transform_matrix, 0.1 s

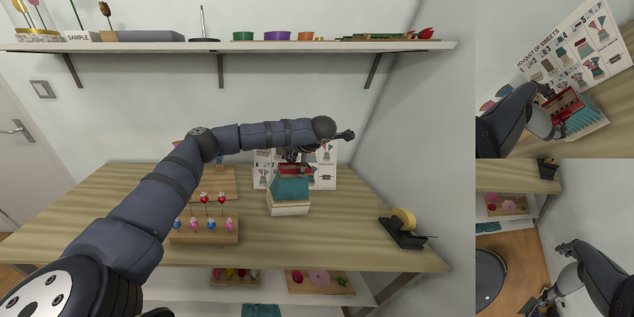R 331 -380 166, -41 11 -91, 88 -24 -42, 96, tips 15 -12 123, 21 106 124, 4 106 125, -13 107 122, -28 104 102. L 657 146 220, 0 1 -100, -78 -63 0, 64, tips 15 -8 124, 24 -87 125, 6 -87 125, -10 -40 65, -21 -40 59. Base. Head 34 32. Camera 124 50 567, 71 48 -52, 56 -83 0
right matrix: 0.260 0.876 -0.407 0.331 0.966 -0.237 0.107 -0.380 -0.002 -0.421 -0.907 0.166; gripper: 0.096; thumb: 0.015 -0.012 0.123; index: 0.021 0.106 0.124; middle: 0.004 0.106 0.125; ring: -0.013 0.107 0.122; little: -0.028 0.104 0.102
left matrix: 0.627 -0.779 -0.004 0.657 -0.779 -0.627 0.007 0.146 -0.008 -0.001 -1.000 0.220; gripper: 0.064; thumb: 0.015 -0.008 0.124; index: 0.024 -0.087 0.125; middle: 0.006 -0.087 0.125; ring: -0.010 -0.040 0.065; little: -0.021 -0.040 0.059
base: 0.000 0.000 0.000
head: 0.596 0.551

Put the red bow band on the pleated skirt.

right matrix: 0.260 0.876 -0.407 0.331 0.966 -0.237 0.107 -0.380 -0.003 -0.421 -0.907 0.166
left matrix: 0.627 -0.779 -0.002 0.658 -0.779 -0.627 0.011 0.146 -0.010 -0.006 -1.000 0.218; gripper: 0.063
head: 0.594 0.551
